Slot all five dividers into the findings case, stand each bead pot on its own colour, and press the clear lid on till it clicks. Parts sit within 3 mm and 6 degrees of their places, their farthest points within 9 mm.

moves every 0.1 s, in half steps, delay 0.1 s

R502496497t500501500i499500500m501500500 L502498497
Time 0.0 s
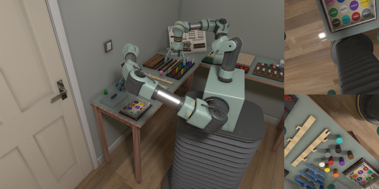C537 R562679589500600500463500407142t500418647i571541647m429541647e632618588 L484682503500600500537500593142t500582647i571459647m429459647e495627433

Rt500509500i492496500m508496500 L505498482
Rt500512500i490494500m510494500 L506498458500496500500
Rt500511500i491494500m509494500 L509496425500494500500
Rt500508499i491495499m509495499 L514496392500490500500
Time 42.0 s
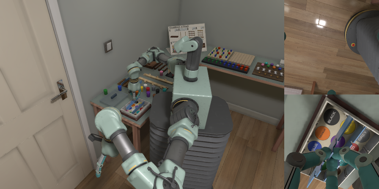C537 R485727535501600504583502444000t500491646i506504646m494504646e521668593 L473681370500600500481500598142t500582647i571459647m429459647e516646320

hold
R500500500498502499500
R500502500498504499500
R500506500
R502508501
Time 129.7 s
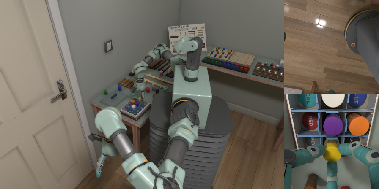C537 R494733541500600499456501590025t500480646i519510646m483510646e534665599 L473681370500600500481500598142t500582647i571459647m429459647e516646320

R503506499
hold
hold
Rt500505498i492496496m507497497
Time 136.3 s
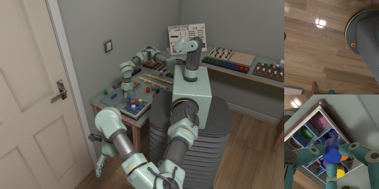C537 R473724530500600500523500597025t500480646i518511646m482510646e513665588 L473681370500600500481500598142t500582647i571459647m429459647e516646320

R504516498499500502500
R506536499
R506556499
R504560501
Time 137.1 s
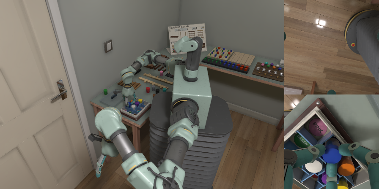C537 R473736530499600499523501597025t500480646i518511646m482510646e514672588 L473681370500600500481500598142t500582647i571459647m429459647e516646320

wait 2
Rt500506497i492495496m508496496
R502496501t500502499i497498499m503498499
Rt500499500i501500500m499500500
R502492501t500498500i502501500m498501500
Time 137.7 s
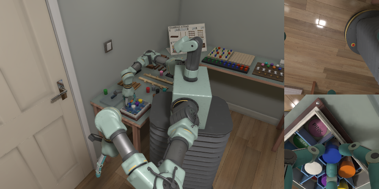C537 R473736530499600499523501597026t500480646i518511646m482511646e514672588 L473681370500600500481500598142t500582647i571459647m429459647e516646320

R503476502500502500500t500497500i503502500m497502500
R508458510500506500500t500496500i503502500m497502500
R530454542500520500500t500494500i505503500m495503500
R553464576500532500500t500495500
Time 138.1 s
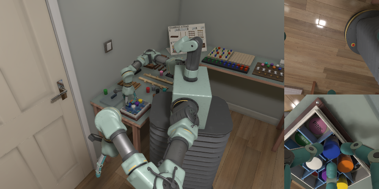C537 R474732530499600499525501597034t500476646i521513646m479512647e514671588 L473681370500600500481500598142t500582647i571459647m429459647e516646320

R574480606500544500500
R584490620500548500500
R587496625501550498500t500499500
R586498627501550498500
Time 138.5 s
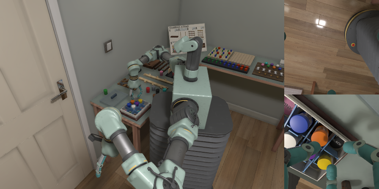C537 R485729547499600499547501588041t500472646i525515646m475514646e531667597 L473681370500600500481500598142t500582647i571459647m429459647e516646320

R586500627501550498500
R587500625501550498500
R584500623501550498500
R578504614501546498500
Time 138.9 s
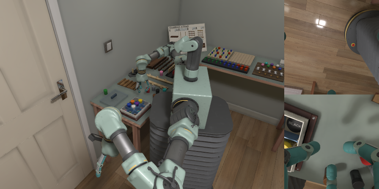C537 R499729567500600500569500572042t500471646i525515646m475514646e556663603 L473681370500600500481500598142t500582647i571459647m429459647e516646320

R561514589500536500500
R541522558500526500500
R522518529
hold
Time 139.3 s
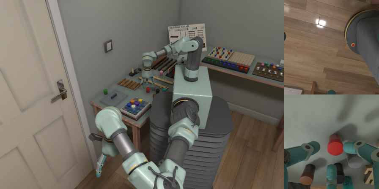C537 R508732581500600500583500556042t500471646i525515646m475514646e574659603 L473681370500600500481500598142t500582647i571459647m429459647e516646320

R505502503
hold
hold
hold
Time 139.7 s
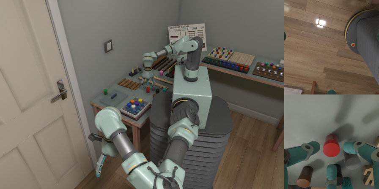C537 R509732582500600500583500555042t500471646i525515646m475514646e574658603 L473681370500600500481500598142t500582647i571459647m429459647e516646320

hold
hold
R499498497
hold
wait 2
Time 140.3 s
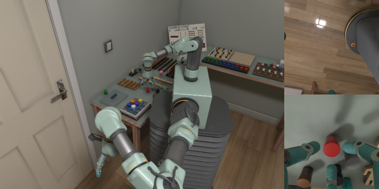C537 R509732582500600500583500555042t500471646i525515646m475514646e574659603 L473681370500600500481500598142t500582647i571459647m429459647e516646320

hold
R503514499
R503526499
R503526499
R503516499
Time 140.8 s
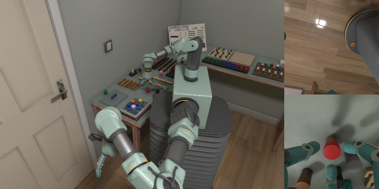C537 R509735582500600500583500555042t500471646i525515646m475514646e574659603 L473681370500600500481500598142t500582647i571459647m429459647e516646320

hold
hold
hold
Rt500504500i497498500m503498500
Rt500511500i490494500m510494500
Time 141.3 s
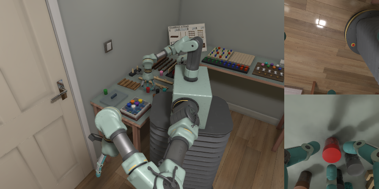C537 R509737582500600500583500555042t500471646i525515646m475514646e573659603 L473681370500600500481500598142t500582647i571459647m429459647e516646320

Rt500503499i496497499m504498499
Rt500502500i499499500m502499500
Rt500501500i499499500m501500500
Rt500505499i495497498m505497498
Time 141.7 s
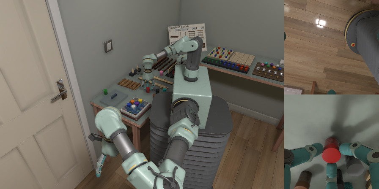C537 R509737582500600500583500555030t500477646i520511646m480511646e573659603 L473681370500600500481500598142t500582647i571459647m429459647e516646320

Rt500508497i490494496m510494496
Rt500501500i499500500m500499500
Rt500503499i497498499m503498499
Rt500506498i492496497m508496497
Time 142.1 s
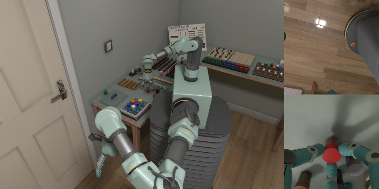C537 R509737582500600500583500555027t500479646i518511646m481511646e573659603 L473681370500600500481500598142t500582647i571459647m429459647e516646320

R502494501t500509496i490494495m511494495
R502476501t500508497
R501452498502502501500
R497422483502504501500
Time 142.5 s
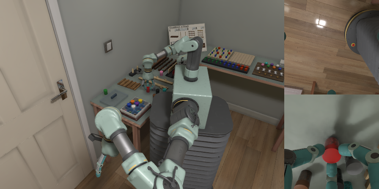C537 R509735582500600500583500555025t500480646i518510646m482510646e574659603 L473681370500600500481500598142t500582647i571459647m429459647e516646320

R494408462500506500500
R485424425500508500500
R479454390500508500500
R472480364501510498500
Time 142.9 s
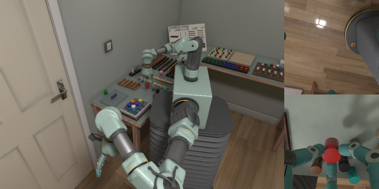C537 R507722575499600500585500552025t500480646i518510646m483510646e573658603 L473681370500600500481500598142t500582647i571459647m429459647e516646320

R472494354500510500500e365528494
R470498350500510500500e347532485
R471498351500510500500
R472498354500508500500
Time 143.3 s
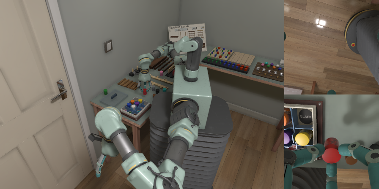C537 R501722548500600501588500547025t500480646i518510646m483510646e546664602 L473681370500600500481500598142t500582647i571459647m429459647e516646320

R474500363500508500500
R479506390
R487512422497506501500
R494510455
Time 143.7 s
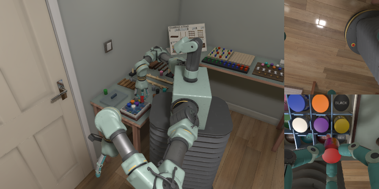C537 R497722530500600501590499544025t500480646i518510646m482510646e526668595 L473681370500600500481500598142t500582647i571459647m429459647e516646320

hold
hold
hold
hold
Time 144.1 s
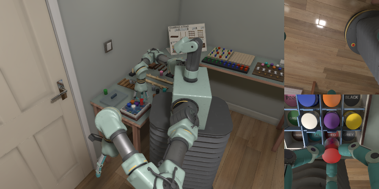C537 R497723526500600500590500543025t500480646i518510646m483510646e520671592 L473681370500600500481500598142t500582647i571459647m429459647e516646320

hold
R503518502
R504538501
R504556501
R504560501
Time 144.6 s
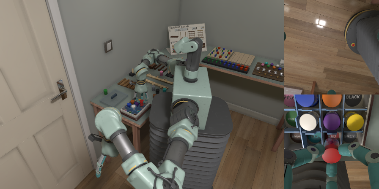C537 R497727526500600500590500543025t500480646i518510646m483510646e521672592 L473681370500600500481500598142t500582647i571459647m429459647e516646320

R502550501
R502534501
R502518501
hold
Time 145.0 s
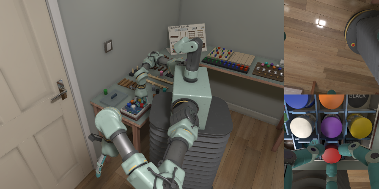C537 R497735527500600500590500543025t500480646i518510646m483510646e522677592 L473681370500600500481500598142t500582647i571459647m429459647e516646320

hold
Ri492494496
hold
hold
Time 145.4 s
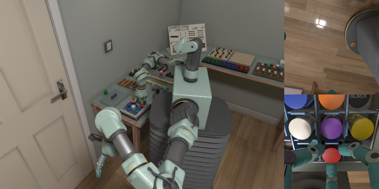C537 R497736527500600500590500543025t500480646i518510646m483510646e522678592 L473681370500600500481500598142t500582647i571459647m429459647e516646320

hold
Rt500506498i493496497m507495497
R503496499t500502499i498499499m502498499
Rt500499500i501500500m499500500
R502492501t500498500i502501500m498501500
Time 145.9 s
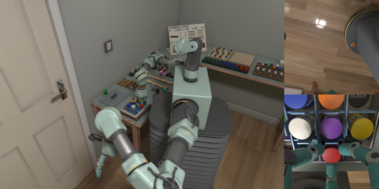C537 R497736527500600500590500543026t500479646i518510646m482510646e522678592 L473681370500600500481500598142t500582647i571459647m429459647e516646320

R499476502500504500500t500497500i503501500m497502500
R493458507500512500500t500496500i504502500m497502500
R460456528500532500500t500495500i504503500m495503500
R424464553500554500500t500496500i504503500
